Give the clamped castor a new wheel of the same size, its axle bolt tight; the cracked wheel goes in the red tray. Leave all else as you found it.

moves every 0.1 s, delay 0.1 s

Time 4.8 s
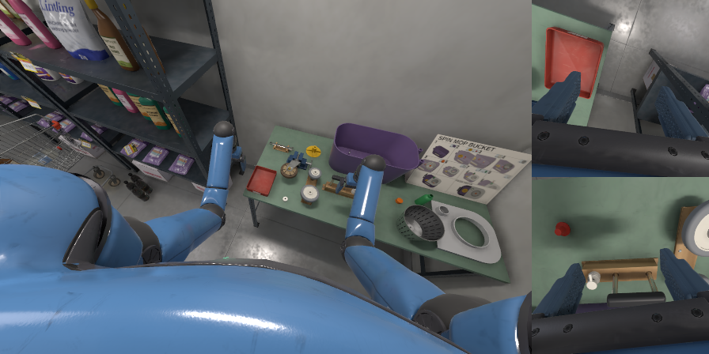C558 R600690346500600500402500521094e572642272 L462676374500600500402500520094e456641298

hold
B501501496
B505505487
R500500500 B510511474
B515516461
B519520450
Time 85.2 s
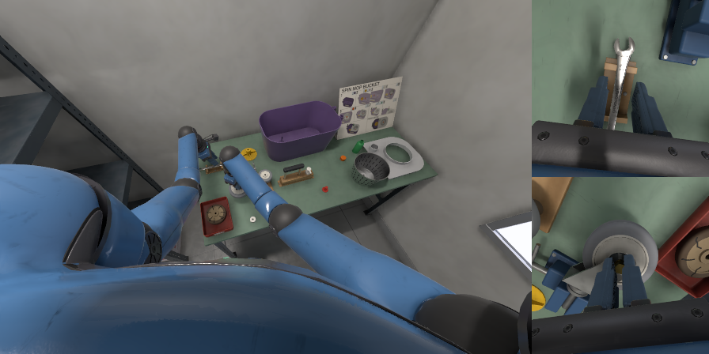C558 R468687352500600500438500421012e516620289 L432696396529595509528500404032e436629315

R499500501501555500500
R499500501501555500500
R499500501500554500500
R499500501500555500500
R499500501501555500500
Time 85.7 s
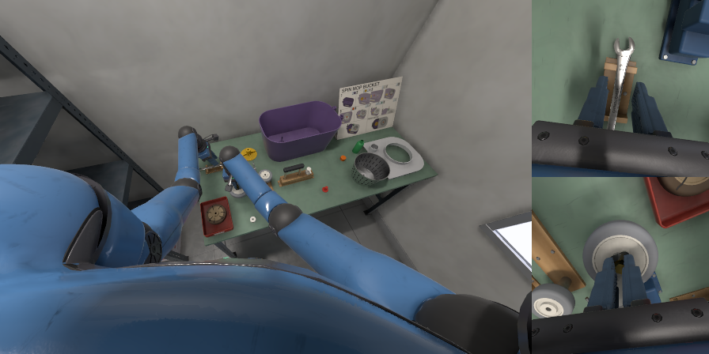C558 R468687352500600499401501514012e516620289 L432696396529595509528500404032e436629315

R500500501501554500500
R500500501501554500500
R500500501500555500500
R500500501501555500500
R500500501501554500500
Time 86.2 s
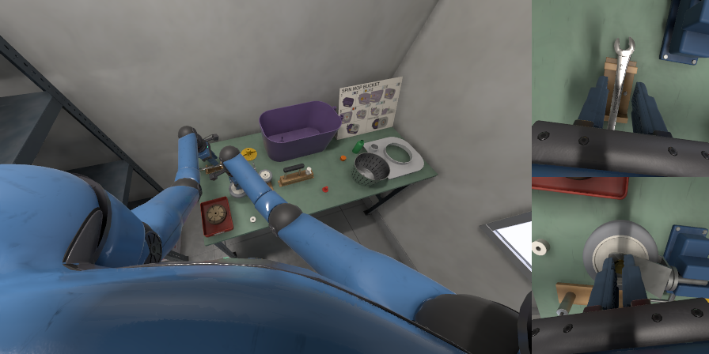C558 R468687352500600500463500593012e516620289 L432696396529595509528500404032e436629315

R500500501500550500500
R500500501500532500500
hold
R500500500501503500500
hold
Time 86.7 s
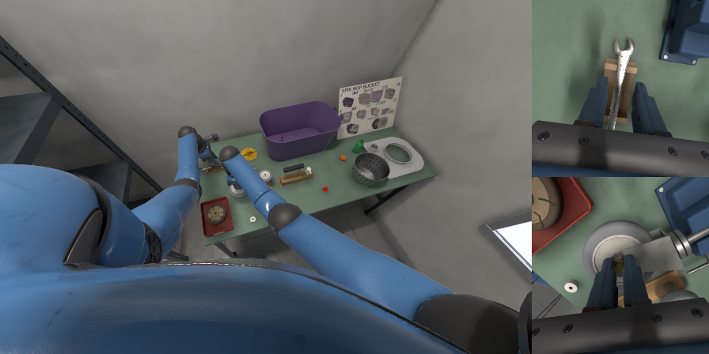C558 R468687352500600500510500599013e516620289 L432696396529595509528500404032e436629315

hold
R500500500500500500511 L500512500
R500498500 L500525500
R501489500 L500526500
R503480499 L500520500
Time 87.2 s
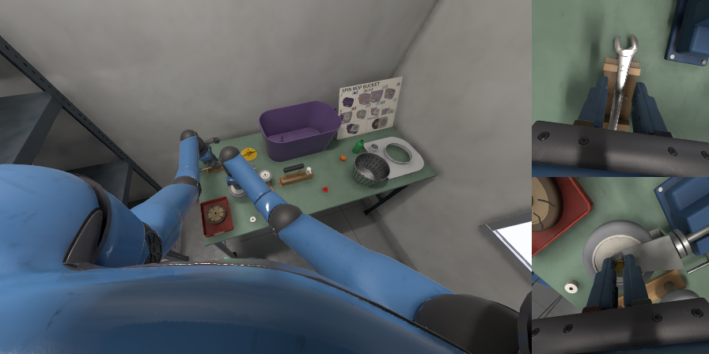C558 R469686352500600500510500599014e517621288 L432704396529595508528500404032e436626317

R510475496501501501500 L500510499
R519484490501503501500
R528493485501504501500
R534497483502505501500
R539499482503505501500
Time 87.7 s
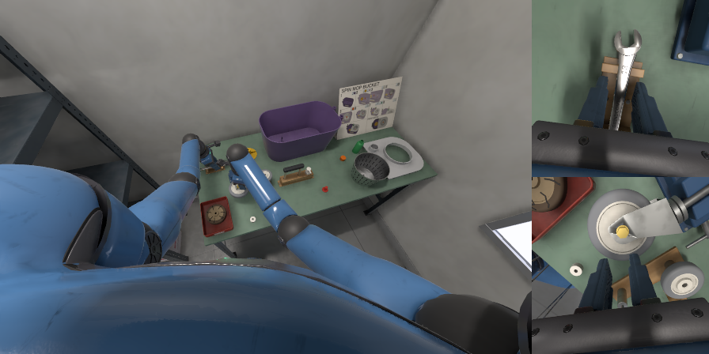C558 R480678347498600503516498599024e526632281 L432707396529595509528500404032e435625319

R542499480503506501500
R544498479503506502500
R543497478503506502500 L501499499
R541497479502506501500
R537497481502505501500
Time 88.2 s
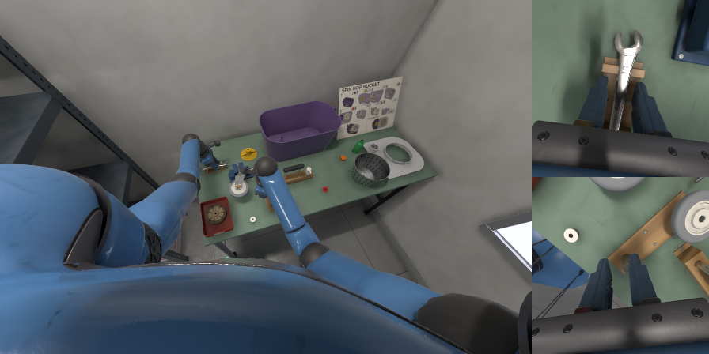C558 R503677336495599509528492596024e541645264 L432707396529595509528500404032e435625318

R531498484502504501500
R524499488501504500500
R514499493
hold
R500500500500500500500
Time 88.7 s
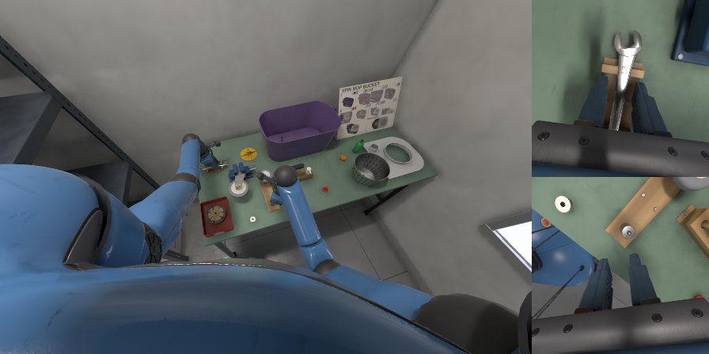C558 R514676331495599512533491594024e547648256 L432707396529595509528500404032e435625318

L500500500500500500468
hold
hold
hold
hold
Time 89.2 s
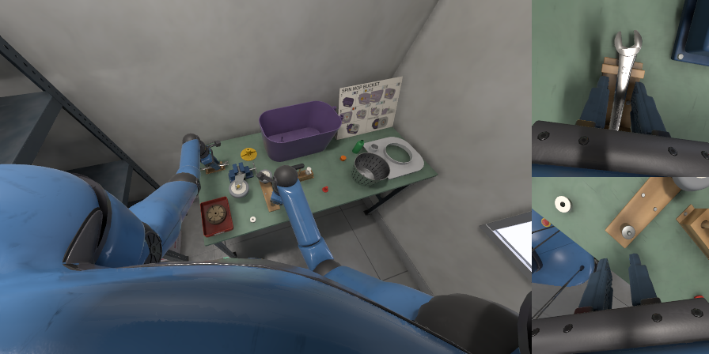C558 R514676331494599512533491594024e547648256 L432707396529595509528500404015e435625318

hold
hold
hold
L500488497
L500477492500498500500
L501473482500495500500
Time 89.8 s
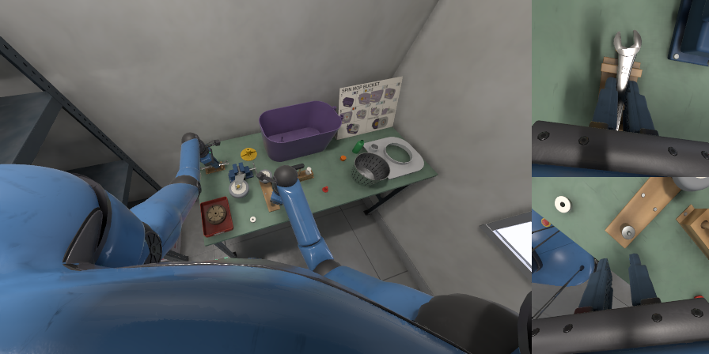C558 R514676331494599512533491594024e547648256 L432702395528595509530500405013e436629314

L503473472500493500500
L505473463500491500500
L507473457499489500500
L513477455499487500500
L519483454499485500500
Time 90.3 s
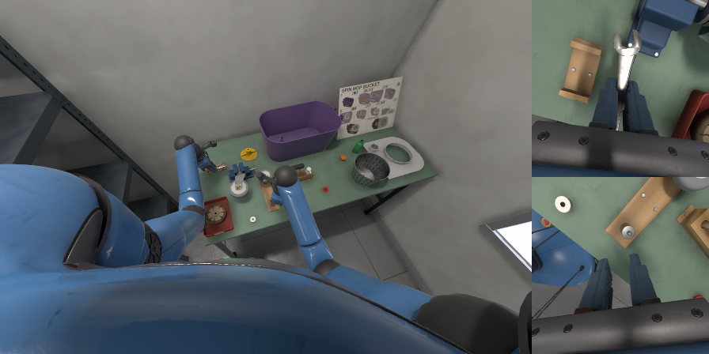C558 R514676331494599512533491594024e547648256 L436688375526596514547501412013e442644290

L524490455500483499500
L528496457500482499500
L530499458499481500500
L530500459499481500500
L528500463500483499500
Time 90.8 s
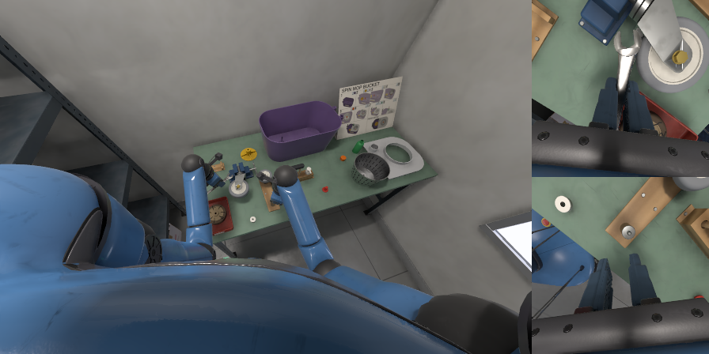C558 R514676331494599512533491594024e547648256 L451685351519596522575500434013e451651262

L525501467500485499500
L520501472500488500500
L516500479500491500500
L509500488500494500500
L503500496
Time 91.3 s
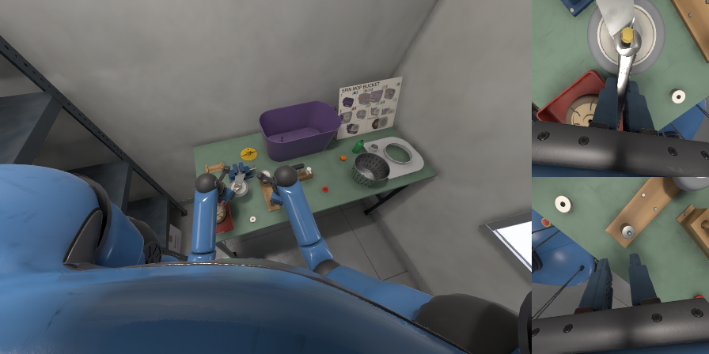C558 R514676331494599512533491594024e547648257 L461685338514595526587501451013e452651246

hold
hold
L499500499
L499501497
L499502497
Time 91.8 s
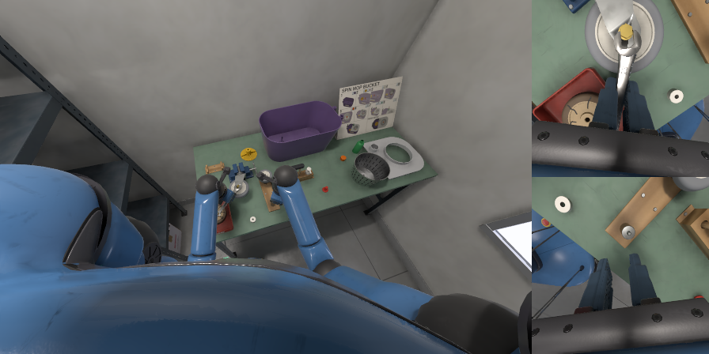C558 R514676331494599512533491594024e547648256 L461686337514595526587500451013e452650244

L500504498
L500505500
L500503502
L501500503
L501499504
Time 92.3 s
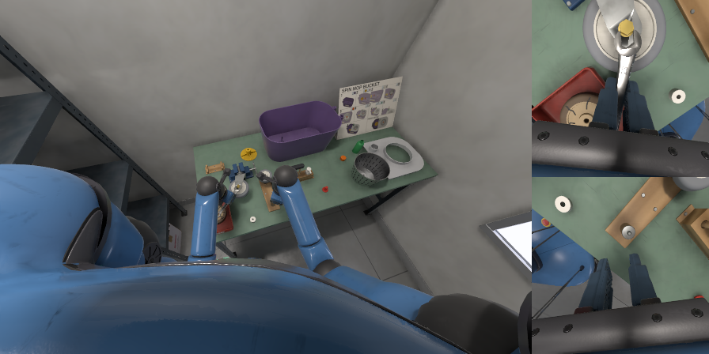C558 R514676331494599512533491594024e547648256 L461687337514595526587501451013e452650244

L501500504
L501500504
L501499504
L501499504
L501500503
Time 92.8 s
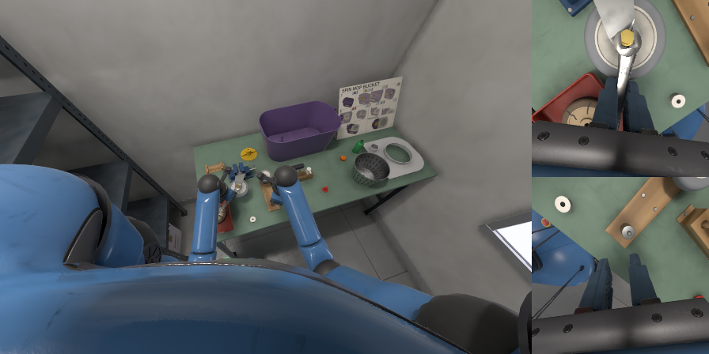C558 R514676331494599512533491594024e547648256 L462687340514596526587501451013e452651247

L501499502
L500499501
hold
hold
L498499502500506500500
L495499504500513500500
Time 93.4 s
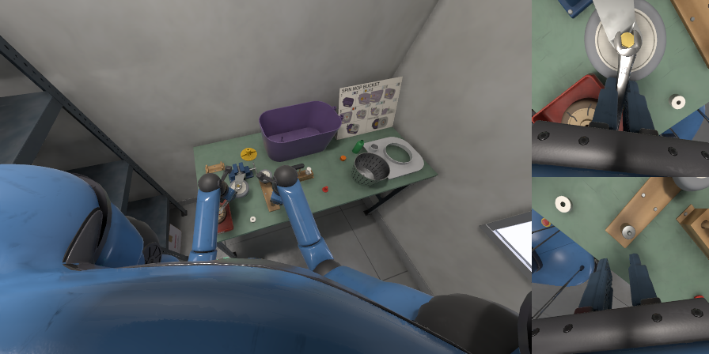C558 R514676331494599512533491594024e547648256 L462687340514596526586501450013e452651248

L494500505500515499500
L493500506501516499500
L493500507501516500500
L493500508501516501500
L492500510501517501500
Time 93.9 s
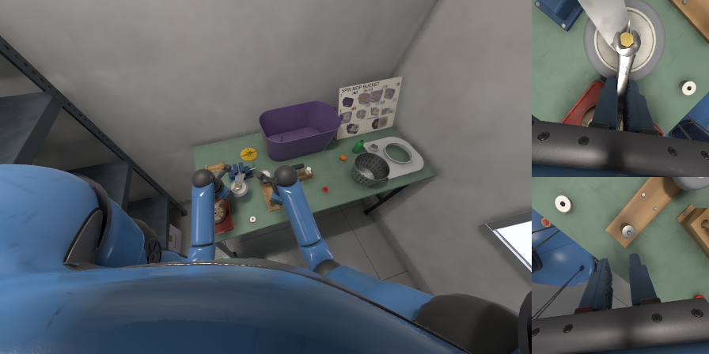C558 R514676331494599512533491594024e547648257 L458687342522595520570499428014e452651254

L492500511501517501500
L492500512501517501500
L493499513501516501500
L494499511501510501500
L494499511
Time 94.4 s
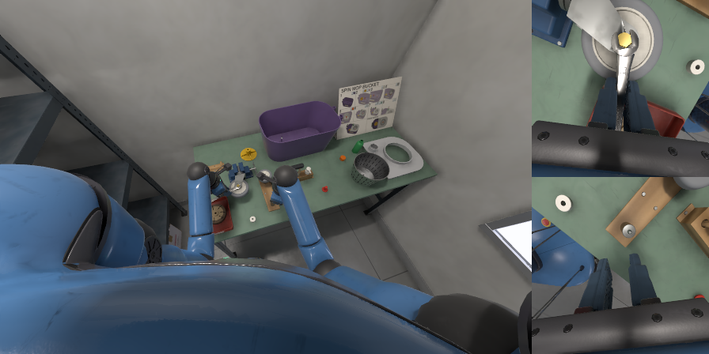C558 R513676331494599512533491594024e547648257 L456687345527595512548497412016e451651262

hold
hold
L494499510503501502500
L495499508503498502500
R499501502 L496499506503496501500
L498499505503496501500
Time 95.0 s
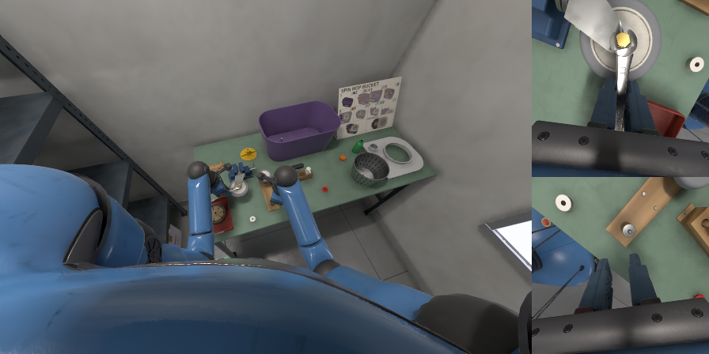C558 R513676331494599512533491594024e547648257 L456687345526596513551498414015e451651261

L499499503502496501500
L500499501502496501500
L500499500502495501500
L500499499501496501500
L499499498500497500500
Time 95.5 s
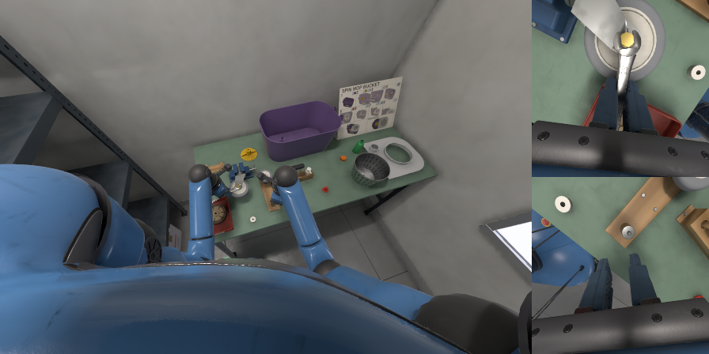C558 R514676331494599512533491594024e547648256 L457687344524596517558500419013e452651257

L498500497
L497500496
L497499496500499500500
L497499496
L497500496
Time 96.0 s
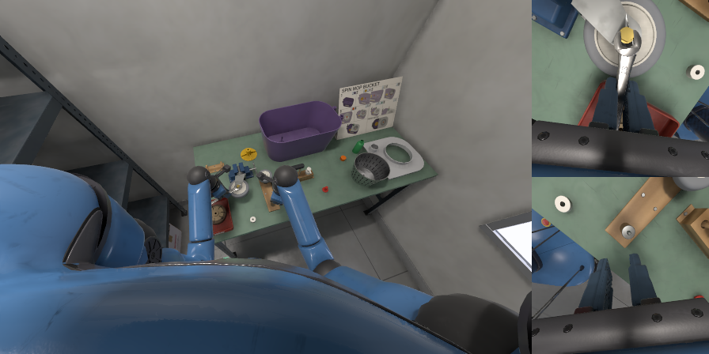C558 R514676331494599512533491594024e547648256 L456687342524595518560500420013e452651255

L497500496500499501500
L498500497
hold
hold
L494495503500501500500
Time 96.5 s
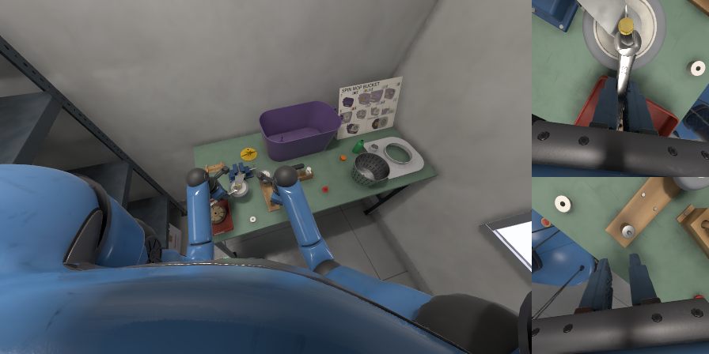C558 R514676331494599512533491594024e547648256 L455687341523596518561500421013e452651254

L488491508500503499500
L484493519500505499500
L481496531501506500500
L479497538500508501500
L477497541500509501500
